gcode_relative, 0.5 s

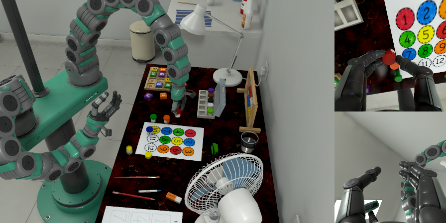R 493 -54 1110, 28 53 80, 9 82 -57, 39, tips 0 -29 145, 12 28 147, -12 28 147. L 587 278 835, 0 0 -100, 12 -99 0, 21, tips 0 18 143, 12 -19 146, -12 -20 146. Camera 1146 -693 1826, -40 63 -67, 84 54 0

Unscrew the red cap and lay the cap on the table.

T1 G91 G1 X0.0 Y0.1 Z0.0 A0.0 B0.0 C0.0 S40.2
T2 G91 G1 X-12.5 Y-66.2 Z94.8 A-8.1 B3.7 C-1.9 S6.0
